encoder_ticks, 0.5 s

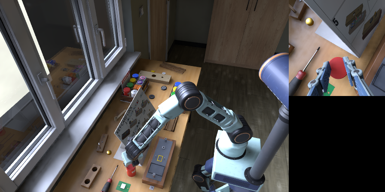R joints -25 41 5 102 -41 38 107, 537 167 106, 25 -26 -93, -71 -70 1, 34. Torso joints 356. Base. Camera 209 788 1214, 26 -71 -66, -95 -31 -3
1767,2519,2109,3212,1578,2482,3267,34,356,0,0,2048

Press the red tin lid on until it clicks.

1763,2540,2102,3205,1572,2469,3274,34,356,0,0,2048
